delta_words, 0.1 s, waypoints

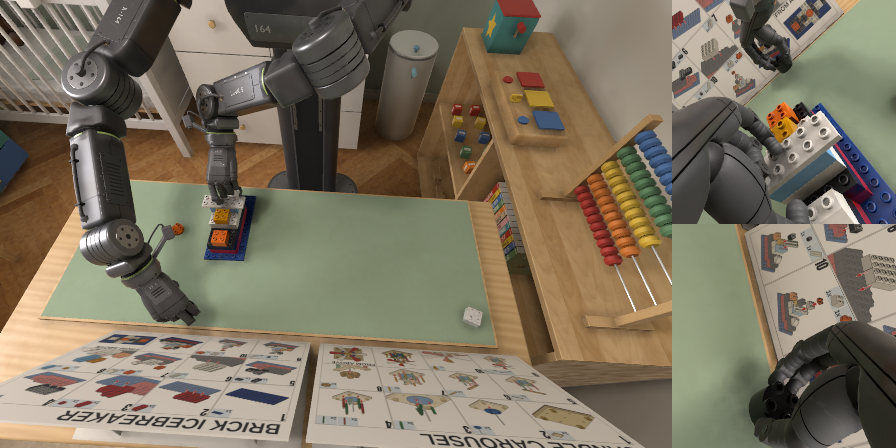R -294 653 180, -1 100 0, 69 0 -72, 24, tips 13 20 104, 20 56 105, 4 58 105, -8 33 50, -18 33 46. L -248 595 439, -1 100 -4, 2 4 100, 27, tips 13 -12 91, 13 -68 97, 5 -36 62, -8 -34 55, -18 -33 50. Base. Camera 700, 2 86 51, 100 -3 0

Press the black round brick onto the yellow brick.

R right 8 up 22 away 35 ccw 7 close 14t502523493i498489497m500488496r500500500l500500500 L right 12 up 14 near 5 tipaway 2 tipright 1 open 1t500500500i500499499m500500500r500500500l500500499 B499500500
